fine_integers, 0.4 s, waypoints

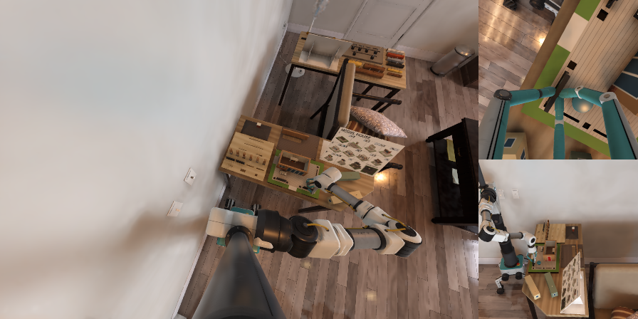R 351 -446 57, -4 2 -100, 99 -15 -5, 3, tips 0 -11 198, 4 5 197, -4 5 197. Base. Camera 29 -1 1213, 35 8 -93, 20 -98 -1
35063,-44642,5682,-23455,-20235,329,301,0,-1085,19844,447,475,19716,-420,474,19737,0,0,0

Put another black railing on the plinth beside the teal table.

35398,-44721,5510,-23389,-20360,213,577,0,508,19253,-933,-558,19020,990,-703,19037,8,-13,3
